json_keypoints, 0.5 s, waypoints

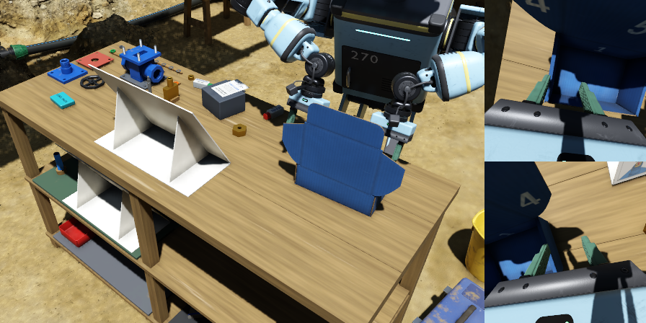R 528 -121 114, 38 -8 -92, -24 -97 -1, 62. L 540 125 116, 35 -5 -94, -17 -99 -1, 57. Base. Camera 1609 232 924, -69 -34 -63, -45 89 1
{"right": {"points": [482.6, -110.7, 225.1, 537.8, -81.1, 114.9, 518.0, -160.2, 113.9]}, "left": {"points": [498.5, 130.7, 228.8, 534.0, 87.2, 116.0, 546.8, 162.7, 116.9]}, "base": [0.0, 0.0, 0.000]}

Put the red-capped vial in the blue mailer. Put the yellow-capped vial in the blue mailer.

{"right": {"points": [522.1, -267.1, 269.8, 566.8, -240.5, 154.1, 528.7, -313.5, 151.9]}, "left": {"points": [397.8, 16.1, 242.9, 391.3, -23.3, 122.4, 412.7, 56.4, 123.5]}}
